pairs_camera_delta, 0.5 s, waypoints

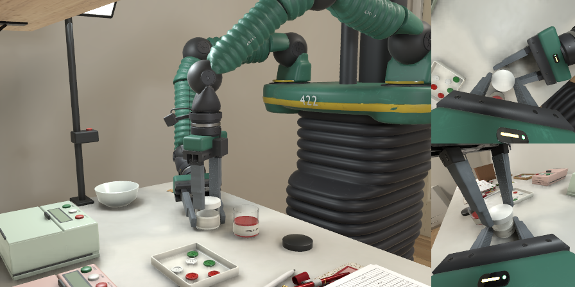R -18 164 919, 23 49 -84, -97 6 -23, 53. L -18 121 910, 2 98 17, 49 -16 86, 58. Camera 341, -2 -98 -17

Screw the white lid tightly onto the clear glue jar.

R: position x=+0 y=+1 z=+0 rotation rx=+0.1 ry=-0.1 rz=-0.1 grip=-10 | L: position x=+0 y=+2 z=+1 rotation rx=+1.2 ry=+61.4 rz=+10.9 grip=-10
